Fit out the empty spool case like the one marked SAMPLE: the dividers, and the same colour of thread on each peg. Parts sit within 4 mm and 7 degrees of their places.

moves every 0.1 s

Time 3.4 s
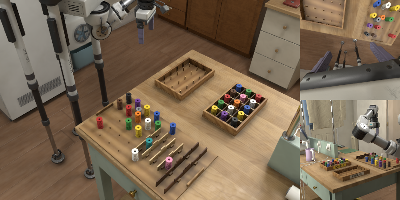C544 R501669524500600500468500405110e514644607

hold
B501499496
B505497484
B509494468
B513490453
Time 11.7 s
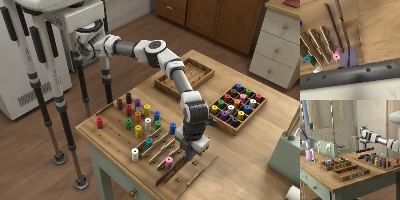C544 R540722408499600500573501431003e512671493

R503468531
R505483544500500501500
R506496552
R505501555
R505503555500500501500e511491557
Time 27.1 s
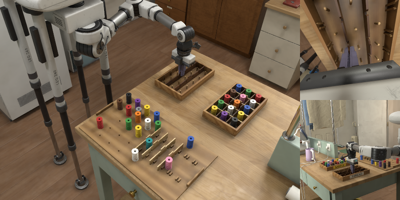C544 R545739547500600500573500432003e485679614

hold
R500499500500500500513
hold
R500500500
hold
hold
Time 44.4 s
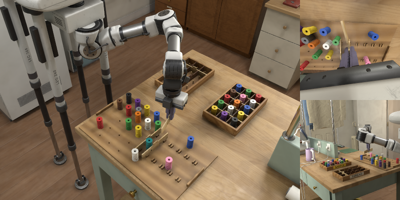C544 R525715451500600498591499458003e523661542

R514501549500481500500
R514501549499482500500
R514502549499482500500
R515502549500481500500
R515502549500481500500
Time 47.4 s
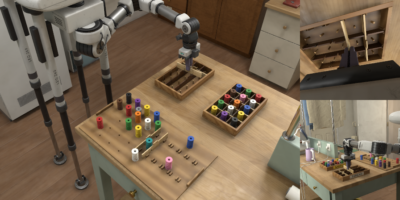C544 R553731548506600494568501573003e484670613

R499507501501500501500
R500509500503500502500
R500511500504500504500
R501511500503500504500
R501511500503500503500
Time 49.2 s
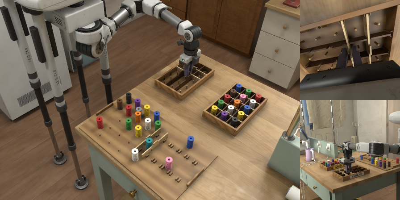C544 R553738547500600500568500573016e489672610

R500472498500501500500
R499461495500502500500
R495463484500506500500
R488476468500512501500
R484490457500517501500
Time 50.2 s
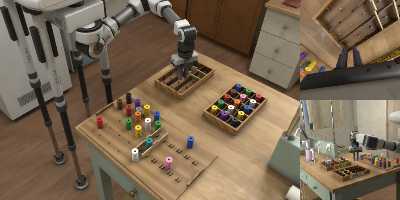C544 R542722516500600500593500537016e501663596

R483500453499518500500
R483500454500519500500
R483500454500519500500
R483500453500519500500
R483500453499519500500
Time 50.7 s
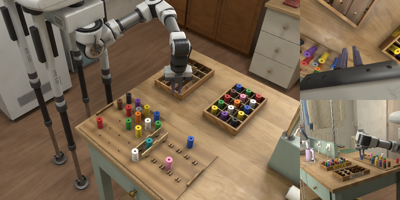C544 R533721491499600500600501503016e513663579

R483500453499518500500
R483500454500518500500
R483500454500519500500
R483500453499519500500
R483500453499519500500
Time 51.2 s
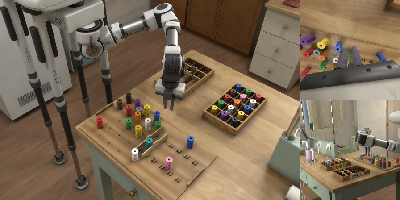C544 R523721466499600500595501469016e522664556

R483500453500518500500
R483500453500518500500
R483501454499519500500
R483502455499519500500
R487507463499515500500
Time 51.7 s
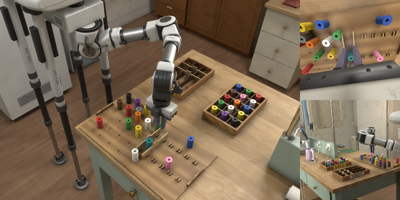C544 R514722442499600500579501438016e524666531

R492515477500509500500
R497516491
R499508498
R500502500499500500500
hold
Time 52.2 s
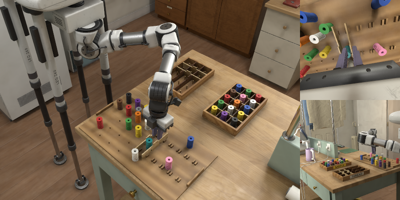C544 R512727435499600500573501432016e524669525

hold
R501507501
R501514501500501499500
R501519501
R500520500
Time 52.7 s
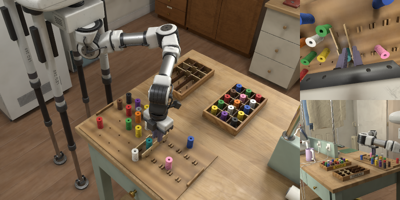C544 R512732436500600500573500431016e524671525

R500520500
R500517500
R500510500
hold
R500500500
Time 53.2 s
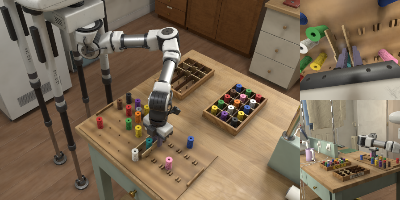C544 R512739436500600500573500431016e525675525

R500500500499500500484
hold
hold
hold
hold
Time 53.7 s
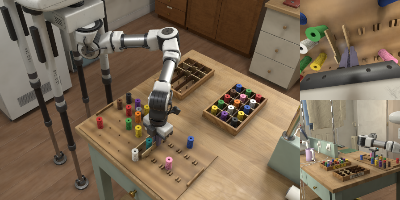C544 R512739436500600499573500431003e525675525

hold
R500498500
R500490500
R500479500
R500466500
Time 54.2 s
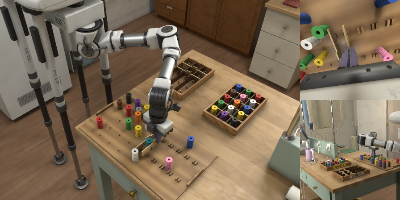C544 R512733436500600499573500431003e525673525

R501457502500499500500
R503456510500495500500
R506461520500491500500
R509475531500487500500
R511490538500483500500
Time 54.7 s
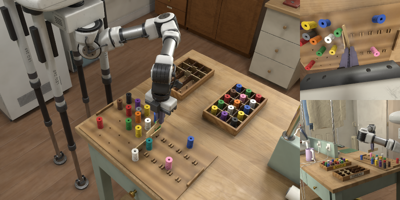C544 R515715446500600498582499443003e523662534

R512499542500482500500
R513501542500482500500
R513502542499482500500
R512502542499481500500
R512502542500481500500
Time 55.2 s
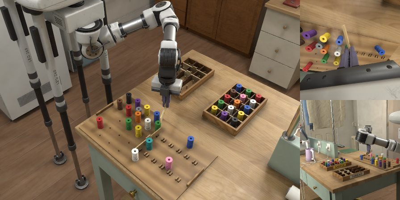C544 R522715468502600497597498474003e520660557

R512501542500482500500
R513501542499482500500
R513502542499481500500
R513502542499481500500
R512502542499482500500e481505537
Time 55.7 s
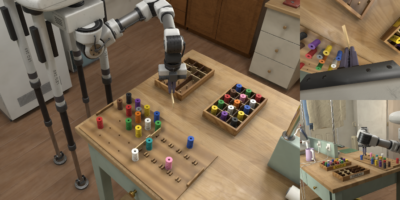C544 R529716490503600496600497509003e512660579

R512501542499482500500
R512502542499482500500
R513501542499482500500
R513501542499482500500
R513502542499482500500
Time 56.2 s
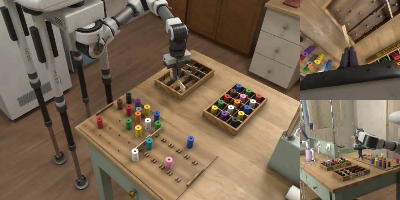C544 R535717513504600494591498541003e500662597

R512502542499481500500
R512502542499481500500
R512503542499482501500
R512509541499483501500
R511516537499484500500
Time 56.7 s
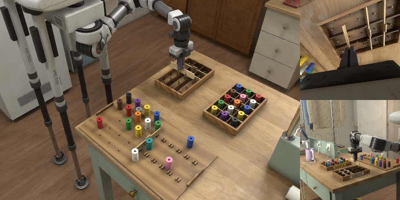C544 R542720535505600494573501569003e487664610

R507521524500490500500
R503521510500495500500
R501513502
R500505501
hold
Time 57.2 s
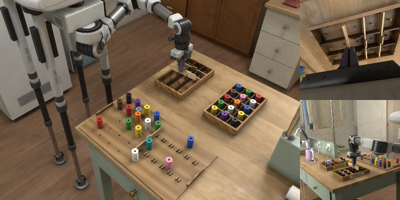C544 R543727539506600494567501574003e484668613

hold
R500502500
R500505501500501499500
R500508501
R500509501
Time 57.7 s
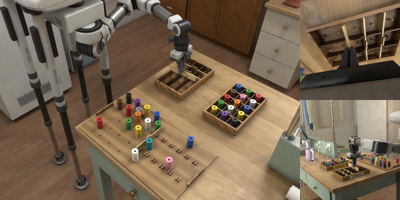C544 R543729540507600494568500573003e483669614

R499509502
R497508503
R497507502
R499507501501500501500
R500509501503499503500
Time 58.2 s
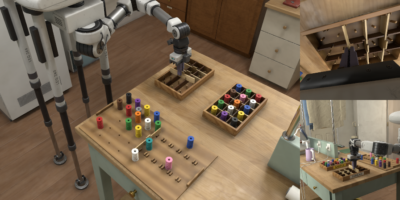C544 R543733540506600494568500573003e483671614

R501510500504499504500
R500511500504500504500
R501511500503500503500
R501509499
R500507499
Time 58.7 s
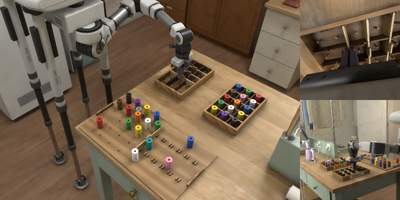C544 R543738540501600500568500574003e488671611

hold
hold
hold
R500500500500500501513
hold
hold
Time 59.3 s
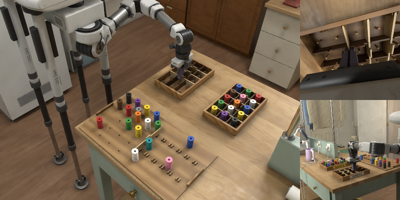C544 R543739540500600499568500574003e488672611

hold
hold
hold
R500495500
R500485500
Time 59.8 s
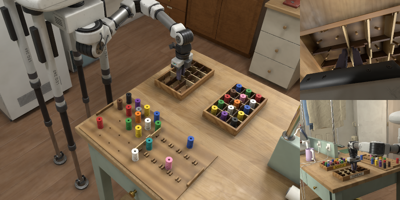C544 R543738540500600499568501574016e488671611

R500472499500501499500
R499461496500502500500
R495463486500506500500
R490476472500513500500
R486489462500517500500
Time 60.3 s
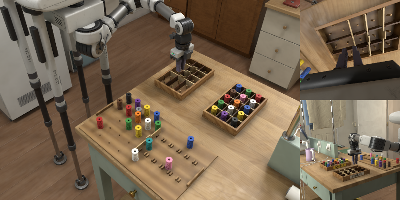C544 R541722534501600499575500566016e489664608

R484496459500519501500
R484499459500519500500
R484500460500519500500
R484500460500519500500
R484500459500519500500
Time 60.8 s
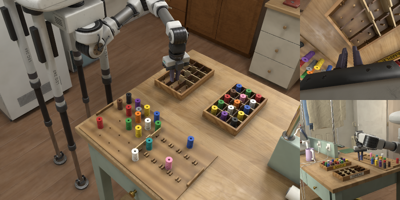C544 R532721512500600500593500537016e501663597

R484500459500518500500
R484501459500518501500
R485501460500519501500
R485500460499519500500
R484500459499518500500
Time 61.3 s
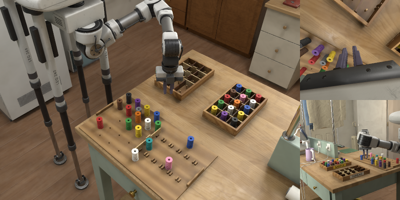C544 R524721491500600500600500503016e512663580

R484500459500518500500
R484500459500519500500
R485500460499519500500
R485500460499518500500
R484500459499518500500
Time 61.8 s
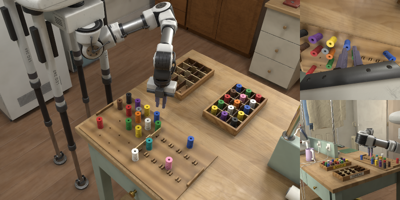C544 R515721469500600500595500469016e521664559

R484500459500519500500
R485500460500519500500
R485501460499518500500
R484502460499518500500
R487507467500515500500
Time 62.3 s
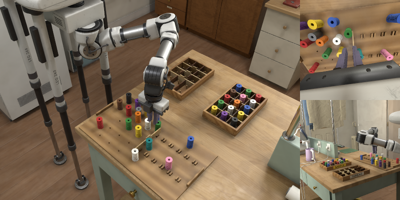C544 R507722448499600500579500439016e524665536

R492515480500510500500
R497516491
R499508497499501500500
hold
hold
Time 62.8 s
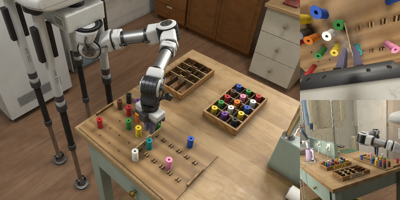C544 R505727442499600500573500432016e524668530

hold
hold
hold
R501500501
hold
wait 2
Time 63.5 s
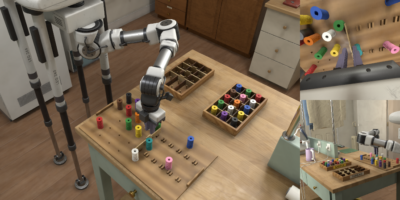C544 R505727442499600499573500432016e524668531

R500507501
R501514501
R501519501501501500500
R500521500
R500520500
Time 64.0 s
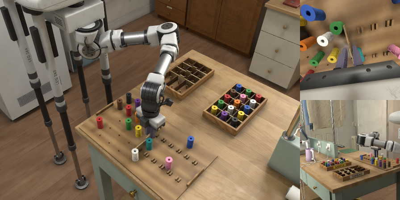C544 R505735443499600500573501431016e525672530

R500517500
R500510501
R500504500
hold
R500500500500500500484
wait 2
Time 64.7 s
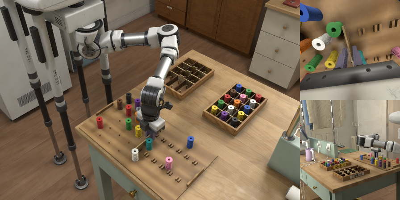C544 R505739443499600500573501431016e525674530

hold
hold
hold
R500498500
R500490500
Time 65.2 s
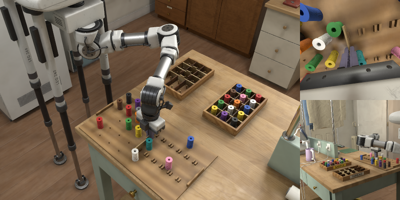C544 R505738443499600500573501431003e525674530

R500479500
R500467499
R500458501500499500500
R503456508500495500500
R506460518499491499500
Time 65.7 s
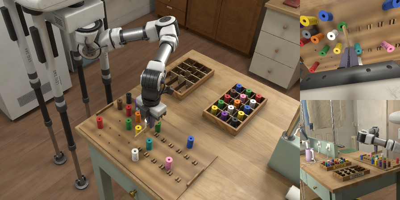C544 R506719445500600500576500435003e524665532

R509475527499486499500
R511489533500483500500
R512498535500482500500
R512501535500482500500
R512502535499482499500
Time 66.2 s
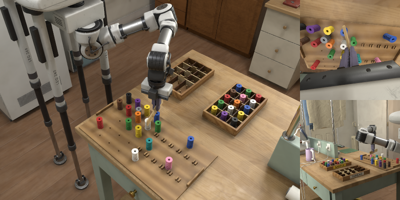C544 R512715462501600498592499461003e521660551

R512502535499482499500
R512502536499481500500
R511502536499481500500e489502537
R511502535499482500500
R512502535500482500500
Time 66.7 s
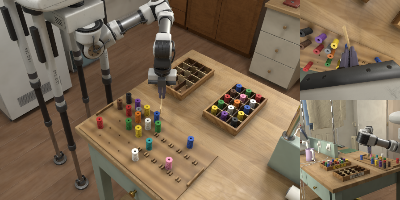C544 R518716481503600497600497495003e516660571

R512501535500482500500
R512501536499482500500
R512502536499482500500
R512502536499482500500
R512502535499482500500
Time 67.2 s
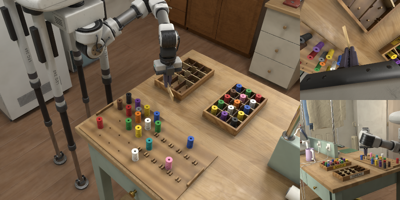C544 R525716500504600496596498528003e506661589

R512501535499482500500
R512501535499481500500
R512501535498481500500
R511502535498482500500
R511503535499482500500
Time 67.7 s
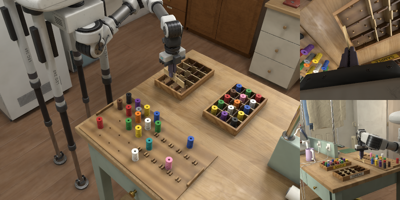C544 R531717519505600494581499559003e493662604

R511509534499483500500
R511516531499484500500
R507521521499489500500
R503521510500495500500
R501514503
